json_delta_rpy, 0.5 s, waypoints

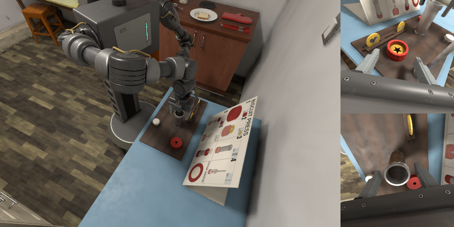R 497 -64 108, 0 0 -100, 97 25 0, 74. L 404 126 49, 71 -57 -41, -63 -78 0, 77. Base. Camera 760 -488 790, -36 47 -81, 75 66 5

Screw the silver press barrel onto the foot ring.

{"right": {"position": {"x": 0.1, "y": 0.0, "z": 0.4}, "grip": 0.36}, "left": {"position": {"x": 0.0, "y": 0.0, "z": -0.1}}, "base": {"forward": -0.1, "left": 0.0, "turn_left": 0.0}}
